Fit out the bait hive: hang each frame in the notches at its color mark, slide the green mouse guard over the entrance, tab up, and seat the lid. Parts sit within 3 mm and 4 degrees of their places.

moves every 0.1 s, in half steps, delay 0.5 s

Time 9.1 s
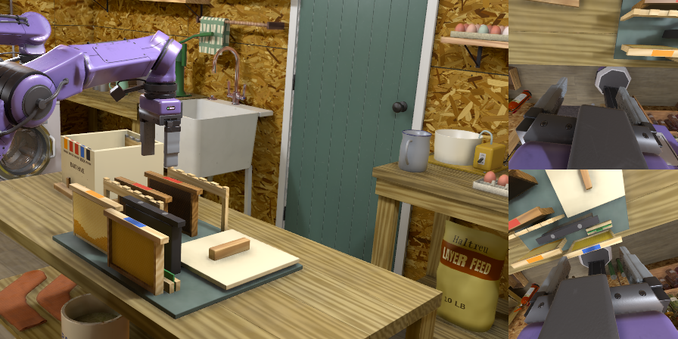C515 R454582556500600500558500418094e408540487 L365578628500600500558500418094e336525549

hold
R500496500 L500496500
R500486500e500486500 L500486500e500486500
R500472500e500472500 L500472500e500472500
R500454500e500454500 L500454500e500456500
R499440498e500448500 L499440498e498446501
R499432498e501446502 L499432498e496442501
R500436500e501446502 L499434498e496442501
R500440500e501444502 L500440500e498442501
R500440500e501444502 L500440500e500442500
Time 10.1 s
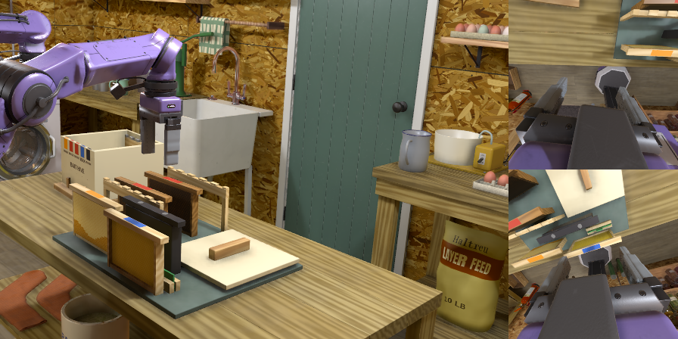C515 R454580557500600500558500418094e408538487 L365577628500600500558500418094e336523549

R500442500e500442500 L500444500e500442500
R500444500e500442500 L500444500e500442500
R500442500e500442500 L500442500e500442500
R500442500e500442500 L500442500e500442500
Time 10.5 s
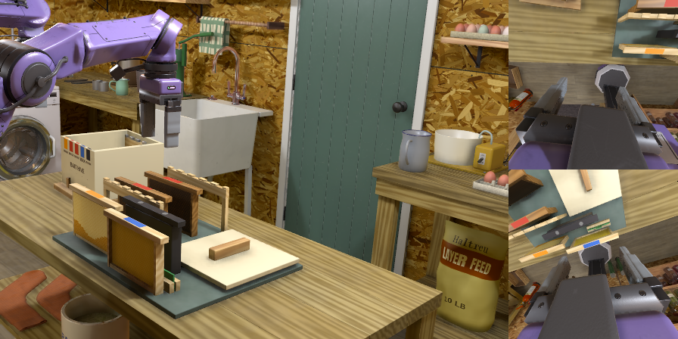C515 R454570556500600500558500418094e408530487 L365567628500600500558500418094e336515549

R500442500e500442500 L500442500e500442500
R500444500e500442500 L500444500e500442500
R500444500e500442500 L500444500e502442499
R500446500e499440498 L500448500e502442499
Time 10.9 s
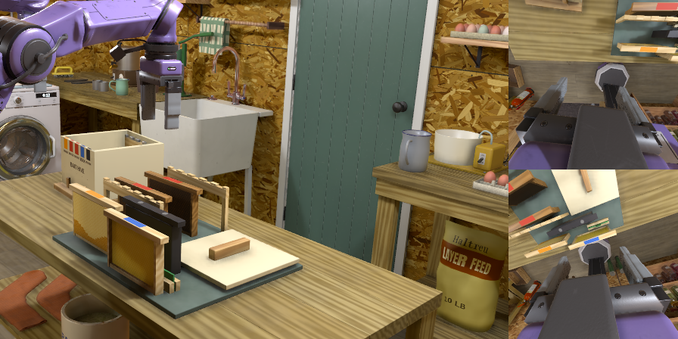C515 R454561556500600500558500418094e409521487 L365558628500600500558500418094e336506549

R500454500e499440496 L500456500e505444496
R500470500e499456496 L500470500e503460497
hold
hold
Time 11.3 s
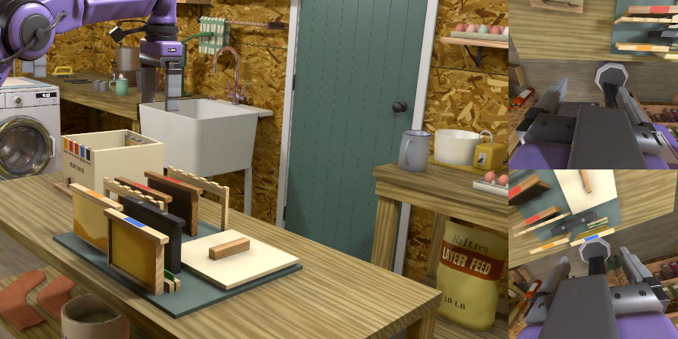C515 R454552556500600500558500418094e409512487 L365549628500600500558500418094e336497549

hold
R500498500 L500498500
hold
hold
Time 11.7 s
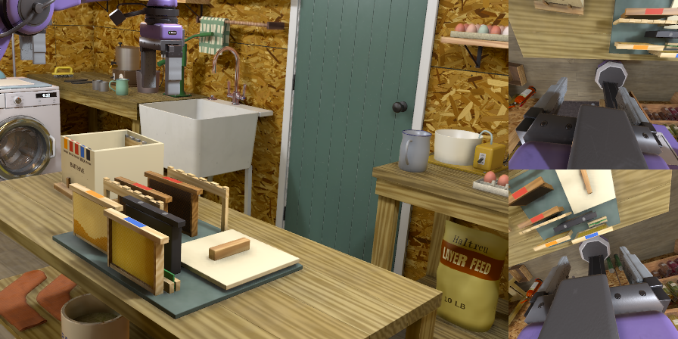C515 R454545556500600500558500418094e409503487 L365541628500600500558500418094e336488549

Le492496502
Le477490509
Le466484512
hold
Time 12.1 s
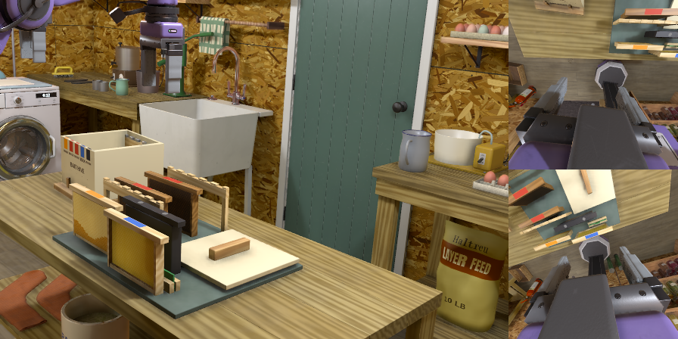C515 R454544557500600500558500418094e408502487 L365541628500600500558500418094e336487549

hold
hold
hold
hold
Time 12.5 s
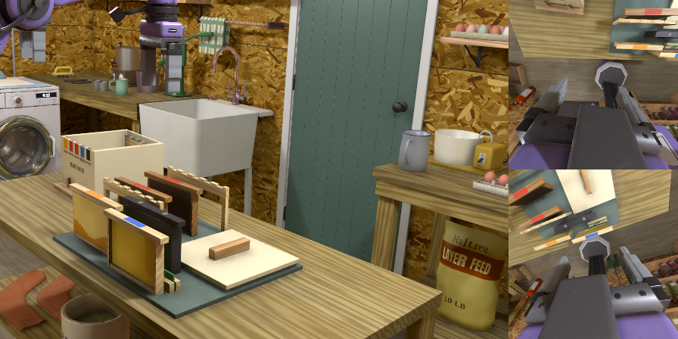C515 R454544556500600500558500418094e408502487 L365541628500600500558500419094e335487549

B505500502
B516500506
B532500513
B547501519
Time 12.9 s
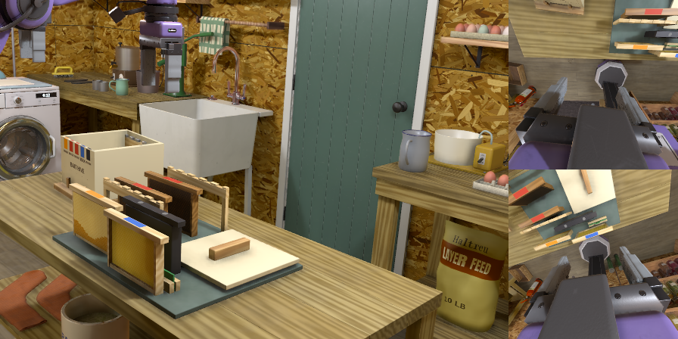C515 R454544557500600500558500418094e408502487 L365541628500600500558500418094e332485551

B557501523
B561501523
R504502505 L504502505 B558501522
R495496497 B550501520
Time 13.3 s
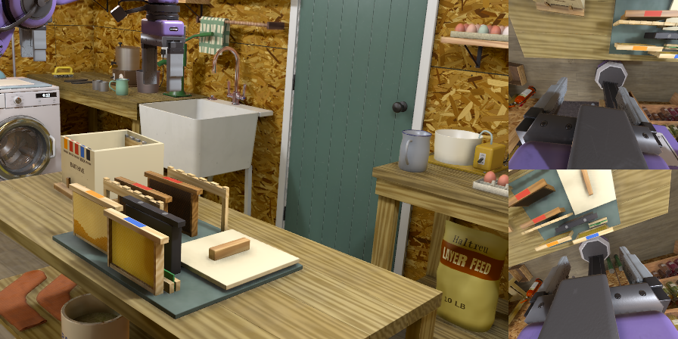C515 R455543559500600500559500419094e410502489 L365540629500600501559500419094e333485552

B537501515
R489492491 B522500508
hold
hold
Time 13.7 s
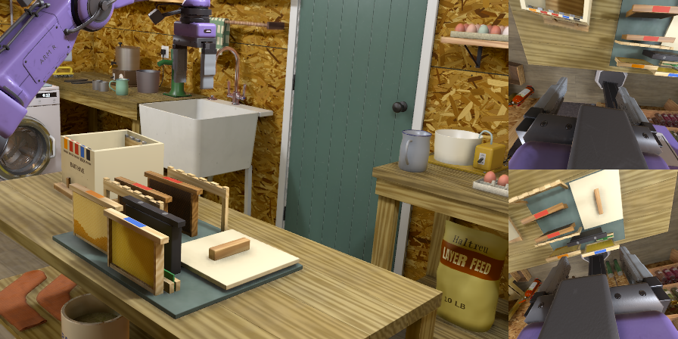C515 R471545582500600500563500423094e427502506 L377541647500600500563500423094e347485565

hold
hold
hold
hold
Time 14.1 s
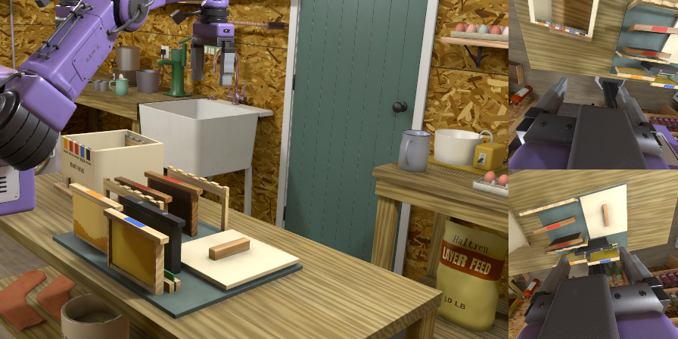C515 R478545596500600499566500425094e439502521 L381541657500600500566500425094e356485576

hold
hold
L499498496
hold
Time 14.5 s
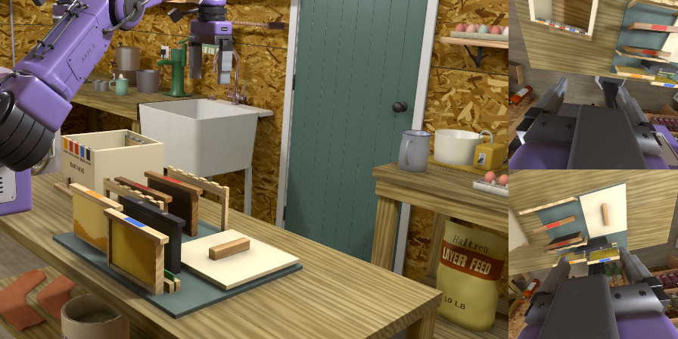C515 R476544594500600500566500425094e439502521 L380540655500600500566500425094e356485576

hold
hold
hold
hold
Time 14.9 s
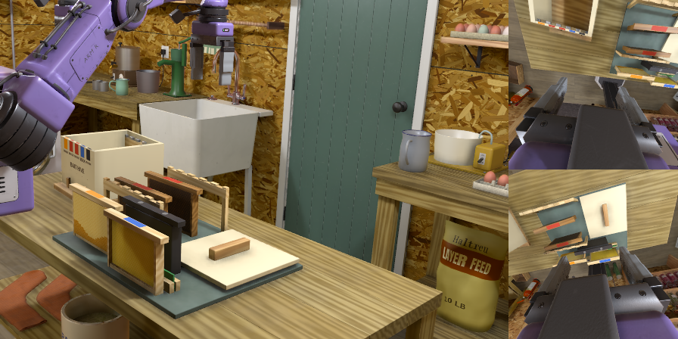C515 R477544595500600500566500425094e439502521 L381541656500600500566500425094e356485576

L498506499498502501500
L497526497493506504500e496500514
L496556493486514508500e490500530
L494590487479522514500e482500547
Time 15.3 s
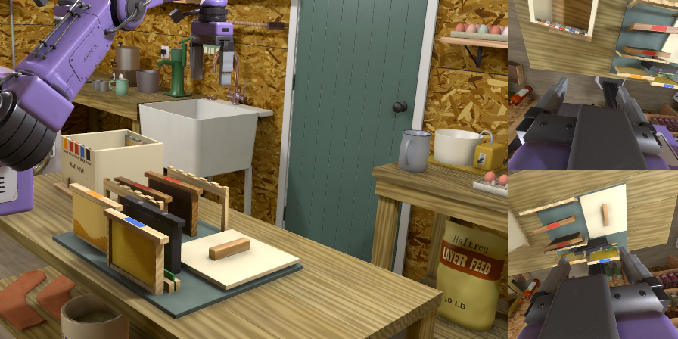C515 R477544595500600500566500425094e439502521 L381541656500600500566500425094e356485576

L493622475471534516500e475502565
L493644460466546518500e465506583
L497660445461560517500e457514598
L504662428460574513500e450522610
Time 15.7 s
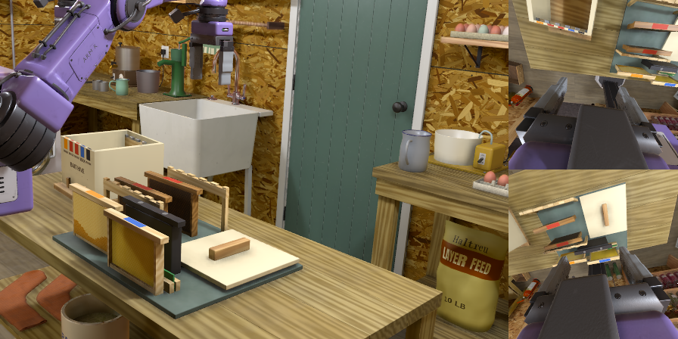C515 R477544594500600500566500425094e439502521 L380542656499600498565499424094e356485576

L516658412462586505500e442532617
L530644402466598491500e434542619
L547624395471606477500e426554619
L565596394479608462500e418566615
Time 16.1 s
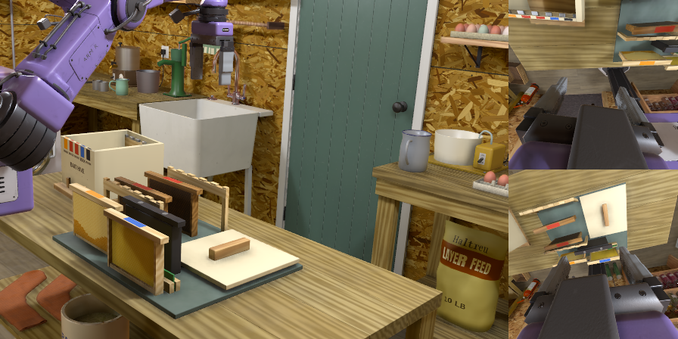C515 R477544595500600500566500425094e439502521 L379561652488598484550492414094e353485585

L583566389485600448500e412576608
L594538384488584435500e410584599
L594512377486562429500e409592589
L589488375483542428500e411596575
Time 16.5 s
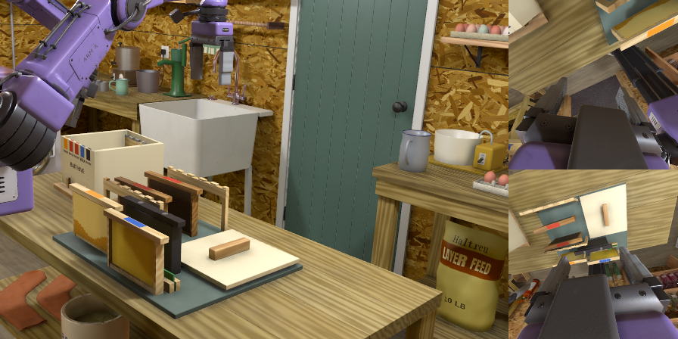C515 R477544595500600500566500425094e439502521 L382586639475593473507474404094e345490603

L577468382480526431500e414596562
L565452398481514435500e420592548
L552442419483506442500e427582535
L541442438488502449500e436572524
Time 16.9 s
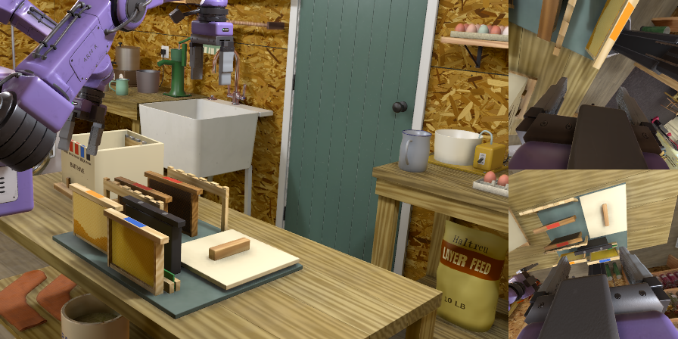C515 R477544595500600500566500425094e439502521 L394598621486596475450471418094e332500620

L529448456490500459500e451560516
L519460472494500471500
L510476485495500483500
hold
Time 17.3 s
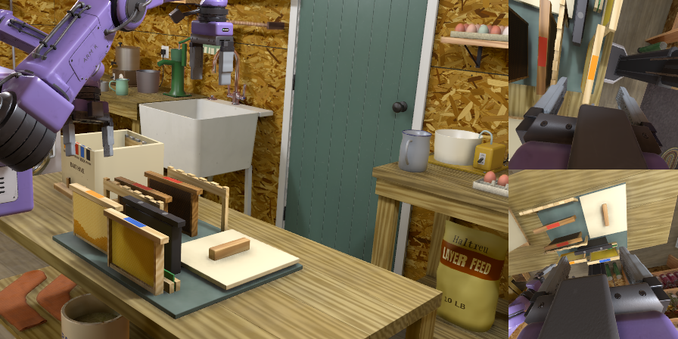C515 R477544595500600500566500425094e439502521 L406593603517593466430487430094e319515631

hold
hold
hold
L500508500
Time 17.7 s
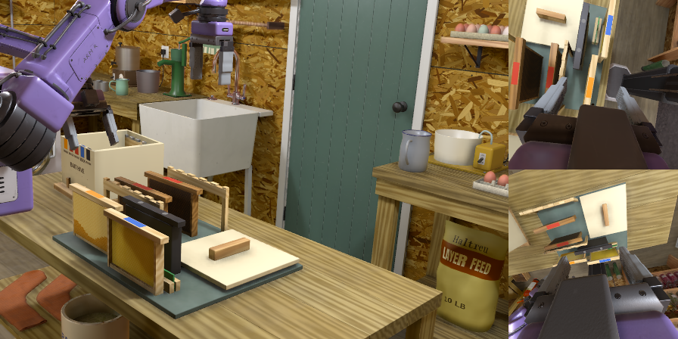C515 R477544595500600500566500425094e439502521 L411585596536585462428499430094e311525634

L500518500500500500460
L499540498500500500460
L499560498500500500460
L499584498500500500485
L500598500
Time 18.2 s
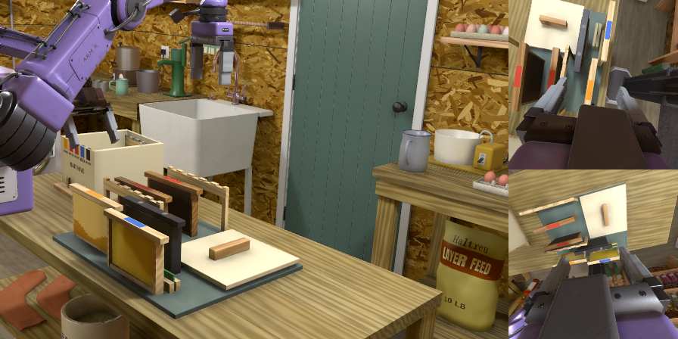C515 R477544595500600500566500425094e439502521 L411584596538584461428500431094e309526634

L500600500
L500590500e523526514
L500568500
L500548500
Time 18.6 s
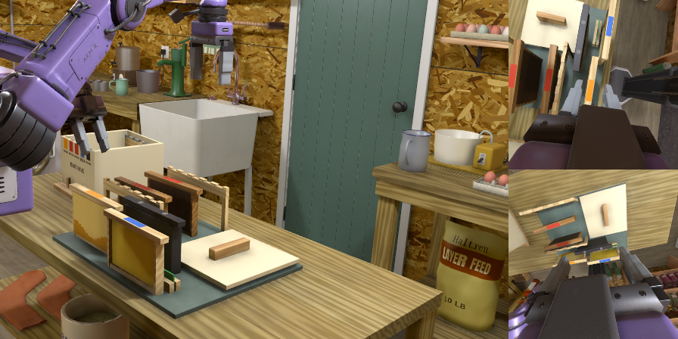C515 R477544595500600500566500425094e439502521 L411591595538584461428500431039e310527635

L499526498
hold
L499504498
hold
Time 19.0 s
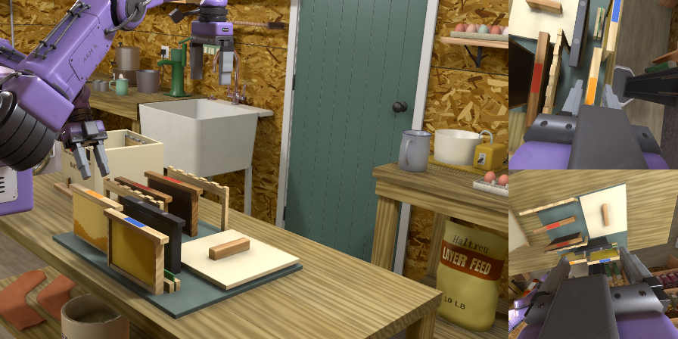C515 R477544595500600500566500425094e439502521 L411606595537584460428500431039e314530637

hold
L500506500
L499514498
L499524498
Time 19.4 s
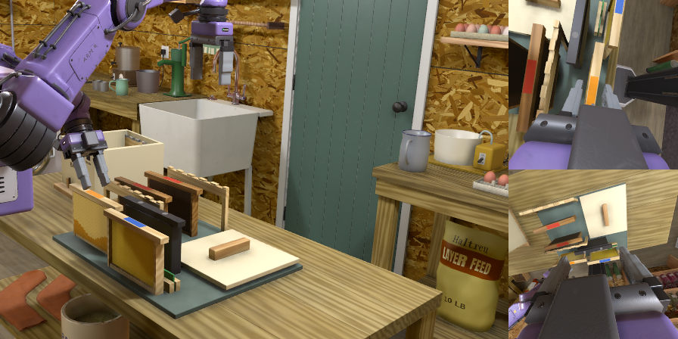C515 R477544595500600500566500425094e439502521 L411610595538584461428500431039e316532638

L498532499
L498530499
L498524499
L499514498
hold
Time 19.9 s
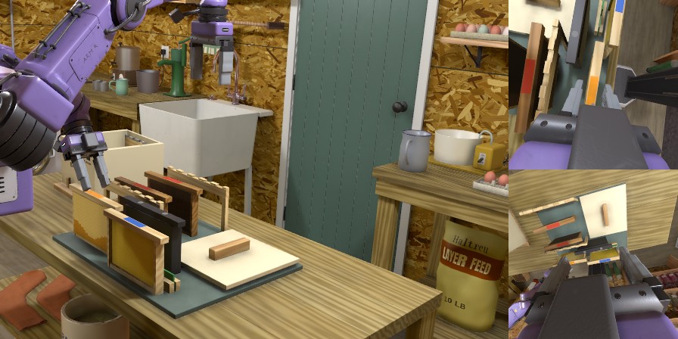C515 R477544595500600500566500425094e439502521 L411612595538584461428500431039e316532638

L500502500
L500500500500500500461
hold
hold
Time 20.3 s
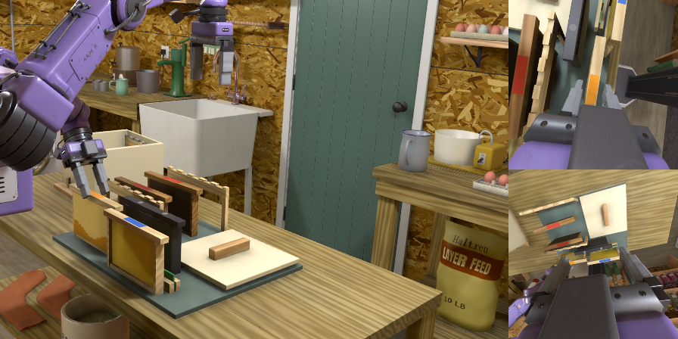C515 R477544595500600500566500425094e439502521 L411616595538584461428500431039e318533639

hold
hold
hold
L500494500
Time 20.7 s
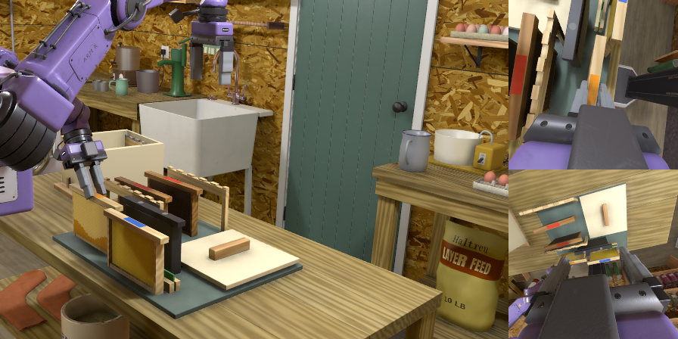C515 R477544595500600500566500425094e439502521 L411617595538584461428500431020e318534639

L500484500
L500460500
L500432500
L499402498
L499376498e458474483
L499360502499498498500e455476482
L498358509499496498500e457478481
L495372526499490498500
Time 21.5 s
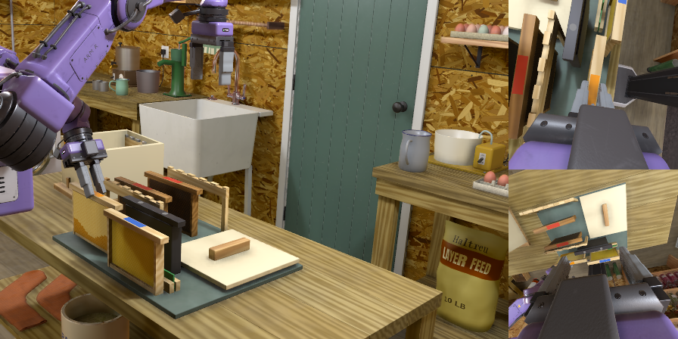C515 R477544595500600500566500425094e439502521 L411615595537584461428500431021e318533638

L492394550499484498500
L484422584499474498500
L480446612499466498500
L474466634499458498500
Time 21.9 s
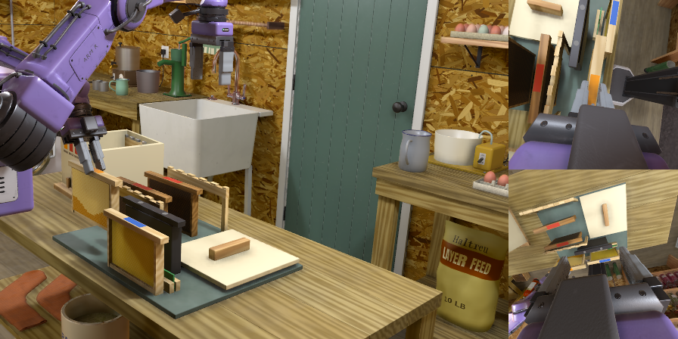C515 R477544595500600500566500425094e439502521 L411598595537584461428499430021e312529636

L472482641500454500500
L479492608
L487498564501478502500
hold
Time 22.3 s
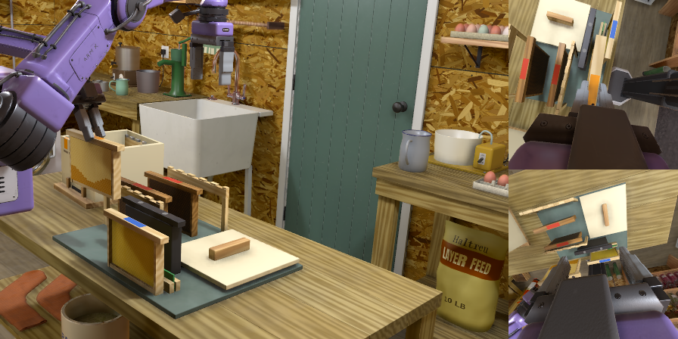C515 R477544595500600500566500425094e439502521 L410581601540584464433500425021e305527633

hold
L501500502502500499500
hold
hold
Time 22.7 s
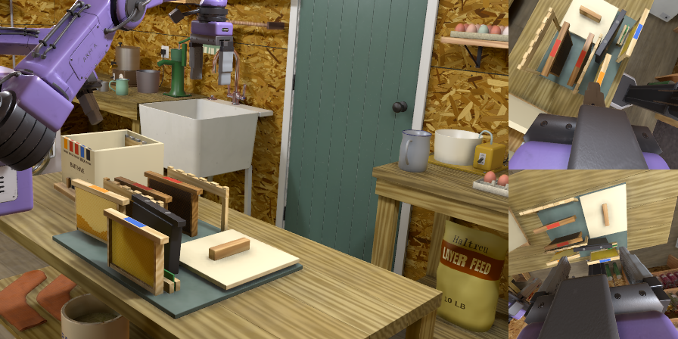C515 R477544595500600500566500425094e439502521 L406576622548583473451500413000e296534632

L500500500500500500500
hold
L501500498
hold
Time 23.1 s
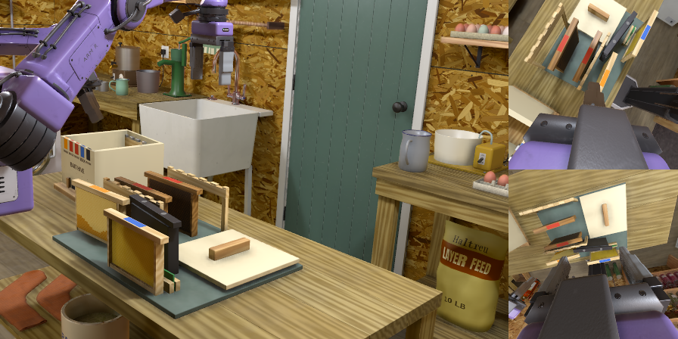C515 R477544595500600500566500425094e439502521 L405576625549584475455500411000e295535631

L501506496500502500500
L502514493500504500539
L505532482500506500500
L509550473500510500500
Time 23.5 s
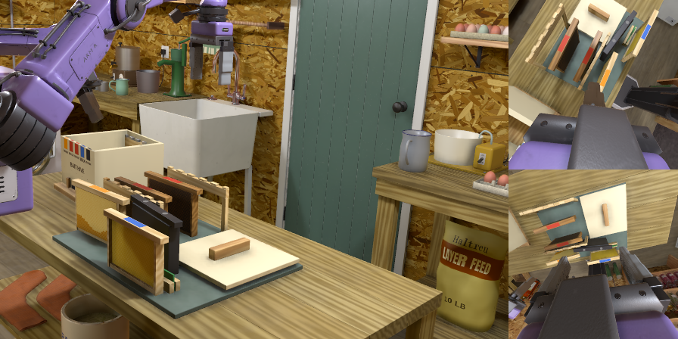C515 R477544595500600500566500425094e439502521 L405576625549584475455500411000e295535631

L513574459500516500500
L517592449500520500500
L518606441500522500500
L520612438500524500500
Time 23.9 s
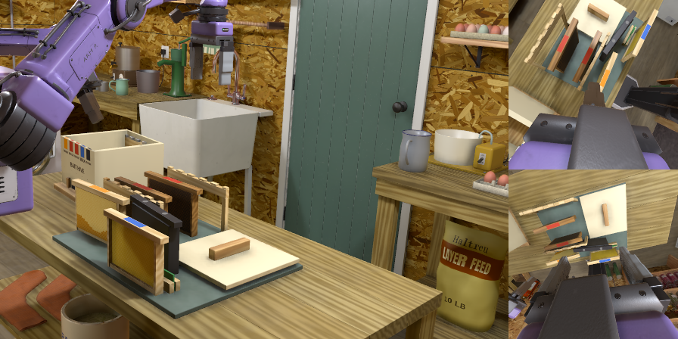C515 R477544595500600500566500425094e439502521 L406577624549584475454500411002e295535631

L518606441500522500500
L516594448500520500500
L513572457500516500500
L508552471500512500500
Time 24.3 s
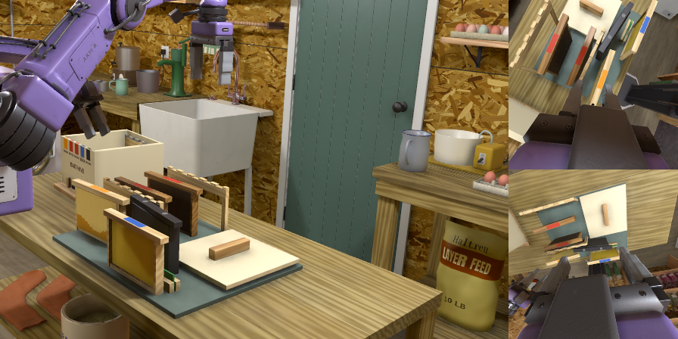C515 R477544595500600500566500425094e439502521 L407587619546584471448500415039e298534633

L505532482
L502516491
hold
hold
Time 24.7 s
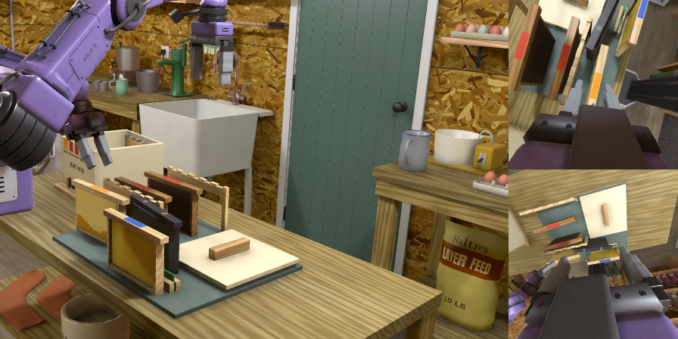C515 R477544595500600500566500425094e439502521 L410604610542584466438500422039e307533636

hold
L500506500e497510503
L500514500e501512504
L500524500
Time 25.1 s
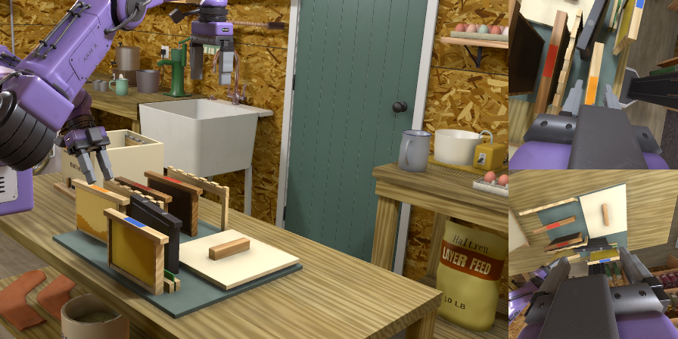C515 R477544595500600500566500425094e439502521 L412610606540584464434500425039e312533637

L500530500
L500530500
L500524500
hold
hold
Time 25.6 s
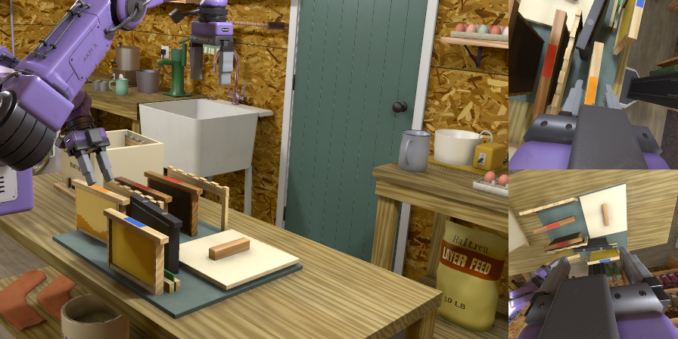C515 R477544595500600500566500425094e439502521 L411611606540584464434500425039e312534638

hold
L500500500499500498461
hold
hold
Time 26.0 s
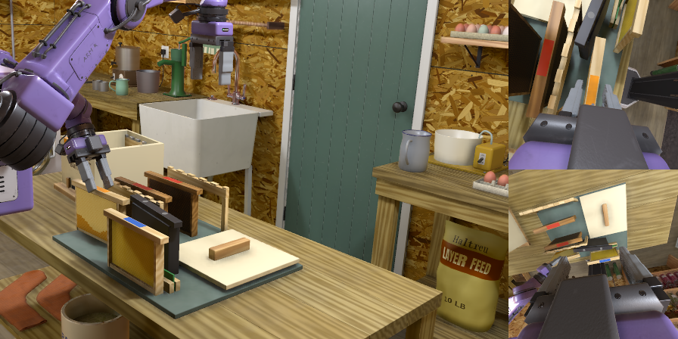C515 R477544595500600500566500425094e439502521 L411616606540584464434499425039e314535638

hold
hold
hold
L500494500
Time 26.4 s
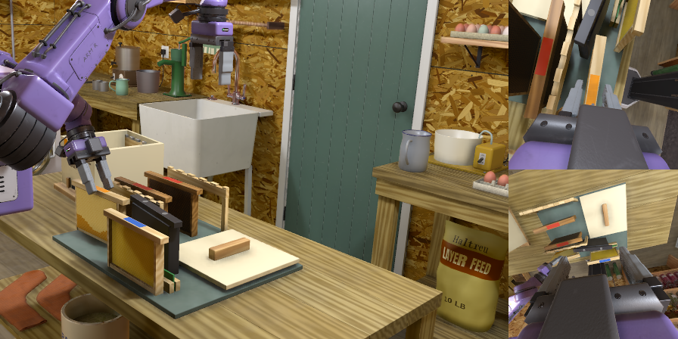C515 R477544595500600500566500425094e439502521 L411617606541584464434500425039e314535638

L500484500
L500462500
L500436500
L499406498502500499500
L499380498
L499362498
L500354500
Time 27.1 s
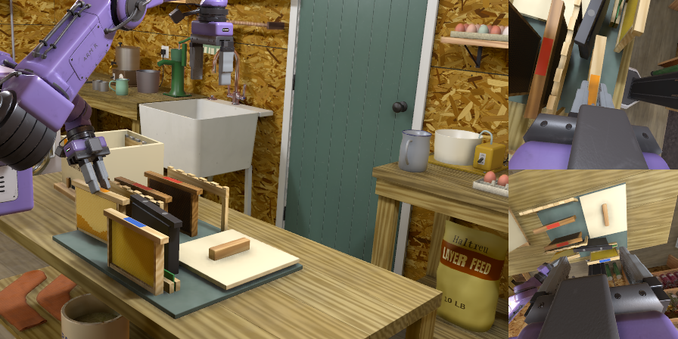C515 R477544595500600500566500425094e439502521 L411616606541584463434500425021e313535638

L497358505499498498500e472476481
L496366514499496498500e475484484
L492388536499488498500
L487412562499480498500
